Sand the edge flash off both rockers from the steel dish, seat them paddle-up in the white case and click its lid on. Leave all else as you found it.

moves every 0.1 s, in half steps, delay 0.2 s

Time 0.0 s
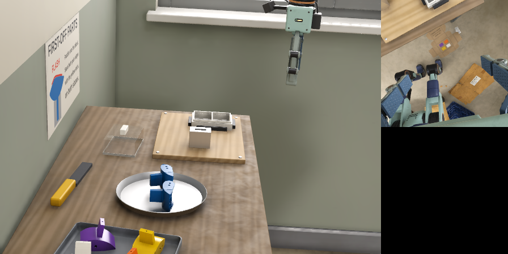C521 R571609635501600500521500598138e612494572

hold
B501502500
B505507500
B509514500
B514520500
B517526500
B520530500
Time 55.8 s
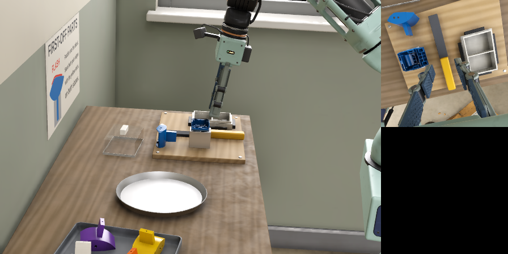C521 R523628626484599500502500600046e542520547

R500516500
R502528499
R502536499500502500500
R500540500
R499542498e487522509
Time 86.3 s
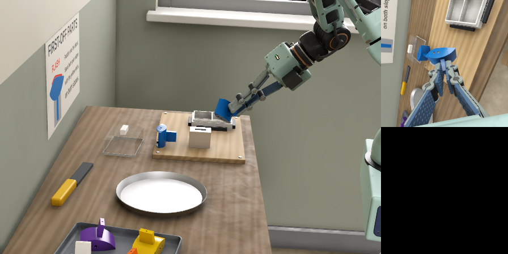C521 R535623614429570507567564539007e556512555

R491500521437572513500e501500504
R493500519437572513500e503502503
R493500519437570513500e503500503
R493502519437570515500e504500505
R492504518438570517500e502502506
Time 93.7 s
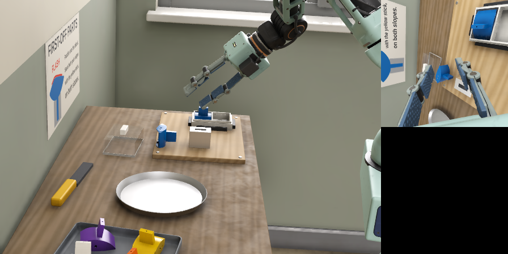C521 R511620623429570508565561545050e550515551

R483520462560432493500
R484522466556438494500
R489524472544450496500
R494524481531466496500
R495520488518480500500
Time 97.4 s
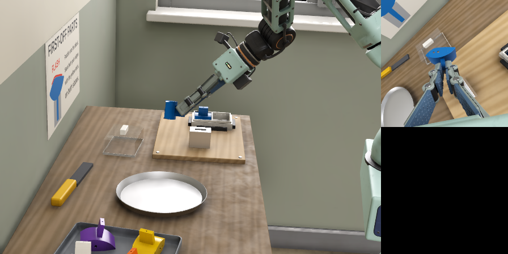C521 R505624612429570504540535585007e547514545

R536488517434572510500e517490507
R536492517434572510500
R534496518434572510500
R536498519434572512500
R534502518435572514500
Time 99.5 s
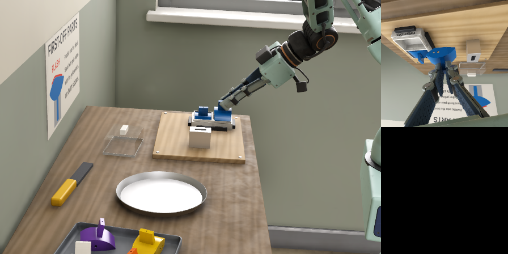C521 R530624626430569517498522402007e559512558

R504508565500500503500
R503510561e496538541
R502514548
R501516531
R502516517
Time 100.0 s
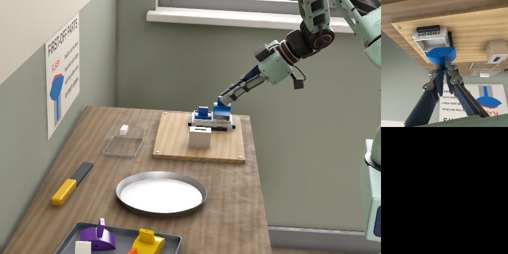C521 R531626641428568516498521402007e558520568

R501514507
R500510503
R500504500
hold
hold
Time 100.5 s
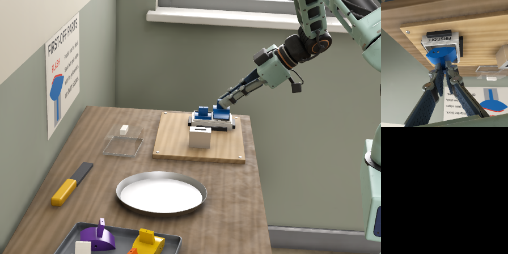C521 R531630646428568517497522402007e557525572

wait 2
R503500500
R503504500
R503508500
R500512500
R500512500
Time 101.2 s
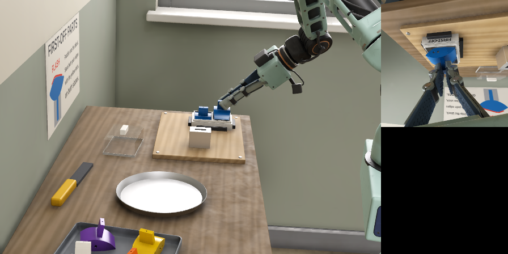C521 R531631646428568517497522402007e558525572

R500512500500502500500
R500512500
R500512500
R500510500
R500510500
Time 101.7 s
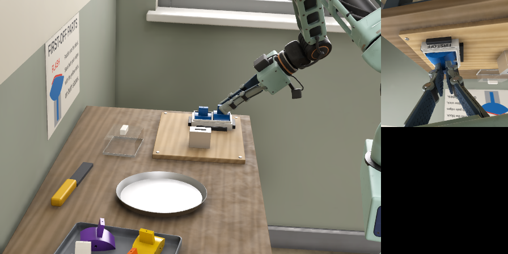C521 R531634646429568518496522402007e557527574

R500512500
R500508500
R500500500
hold
hold
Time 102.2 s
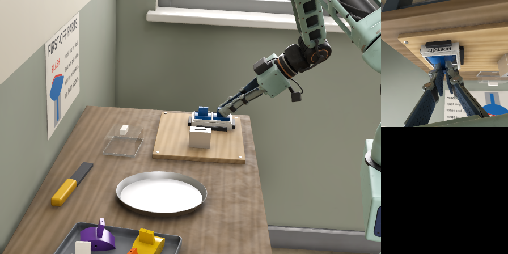C521 R531636646428567518496522402007e557528575

hold
hold
hold
R500500500500500500513
hold
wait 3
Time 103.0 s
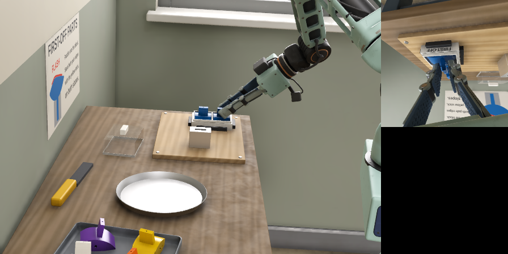C521 R531636646429568518496522402020e557528574

R502490499
R502478499
R497462497502496496500
R486452496506492492535
R458448491512484484500
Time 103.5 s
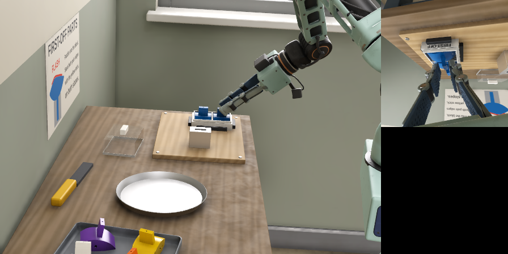C521 R531632646429568518497522402020e557526574

R429452488519476476500
R399462485525468465500e447484424
R381474479530460458500e435502419
R373486467530454455500e430518423
R377494459529450454500e428534430
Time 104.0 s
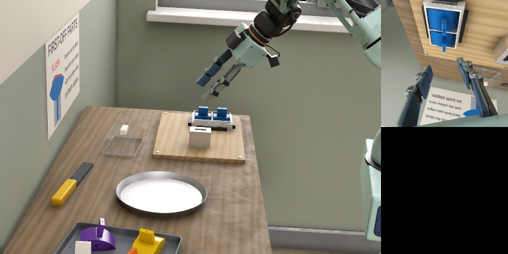C521 R514620643442580516525536410055e551518559

R383500445525444452500
R390506431520440450500
R403508422516440451500
R418510415510442454500
R436508420506448461500
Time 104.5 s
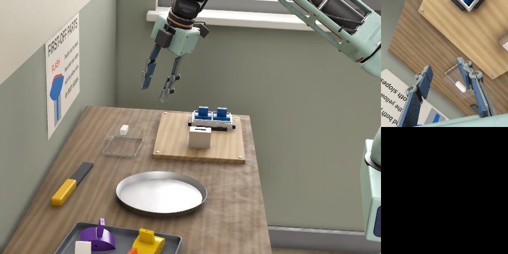C521 R482620628475596515580529447055e533528540

R451506431501456467500e473546481
R465502448499468477500
R478502466500480484500
R491502484499490493500
R498502494499496498500
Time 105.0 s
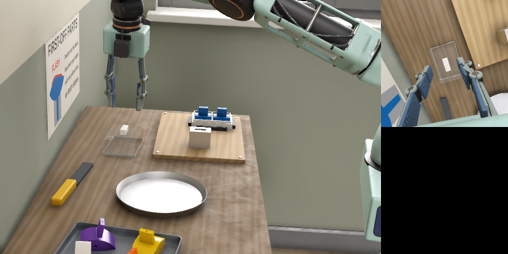C521 R468621610501599514599501485055e524541533

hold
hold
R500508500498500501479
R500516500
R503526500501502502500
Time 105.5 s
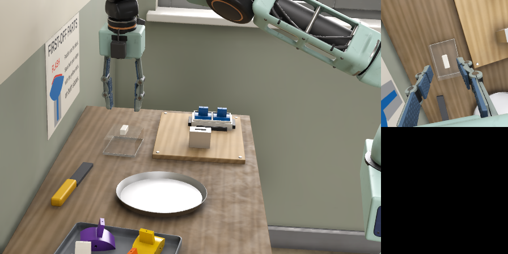C521 R468621609502599514599499488055e523542533

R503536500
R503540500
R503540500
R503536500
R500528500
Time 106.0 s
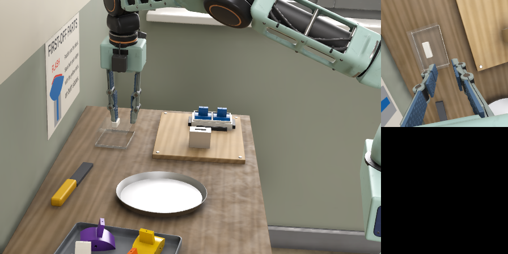C521 R468630609502599514599500487034e522544532

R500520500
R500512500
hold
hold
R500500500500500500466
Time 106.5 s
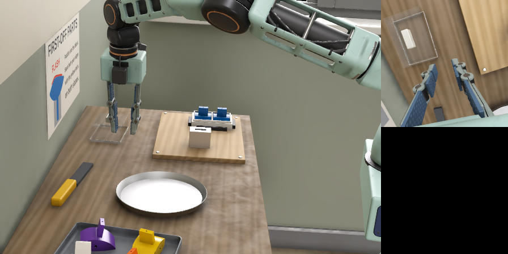C521 R468636609502599514599500487034e521547532

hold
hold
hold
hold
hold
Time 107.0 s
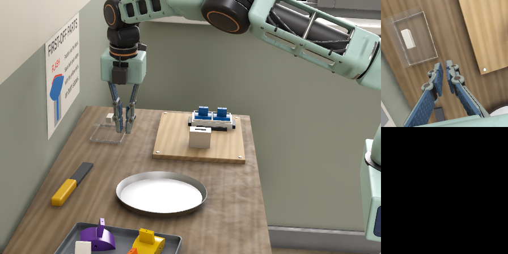C521 R468636609502599514599500487003e521547532

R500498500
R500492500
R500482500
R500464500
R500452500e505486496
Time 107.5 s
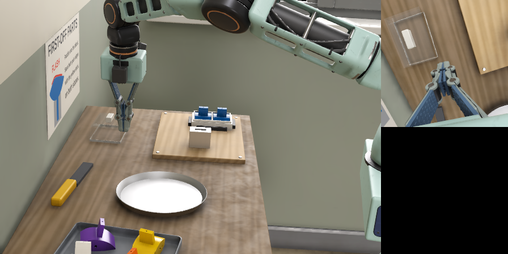C521 R468635609502599514599500487000e521547532

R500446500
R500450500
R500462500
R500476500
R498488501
